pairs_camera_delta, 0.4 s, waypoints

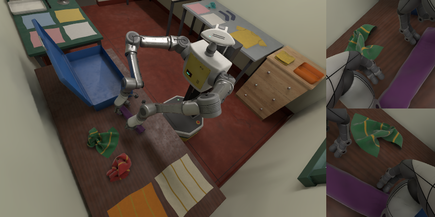R -284 6 1081, 6 44 90, -78 58 -24, 62, tips 12 11 134, 26 90 135, 7 90 136, -11 43 71. L -195 116 1024, 1 43 90, 94 -30 13, 62, tips 12 -12 135, 26 -90 136, 7 -90 136, -11 -44 71. Base. Camera 1776, 14 -53 -84

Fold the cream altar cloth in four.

R: position x=+7 y=-17 z=-33 rotation rx=+0.1 ry=+0.0 rz=+0.0 grip=-1 thumb thumb_x=+0 thumb_y=+0 thumb_z=+0 index index_x=+0 index_y=+0 index_z=+0 middle middle_x=+0 middle_y=+0 middle_z=+0 ring ring_x=+0 ring_y=+0 ring_z=+0 | L: position x=+5 y=-18 z=-33 rotation rx=+0.1 ry=+0.1 rz=+0.0 grip=+1 thumb thumb_x=+0 thumb_y=+0 thumb_z=+0 index index_x=+0 index_y=+0 index_z=+0 middle middle_x=+0 middle_y=+0 middle_z=+0 ring ring_x=+0 ring_y=+0 ring_z=+0 | base forward=+0 left=+0 turn_left=+0.0
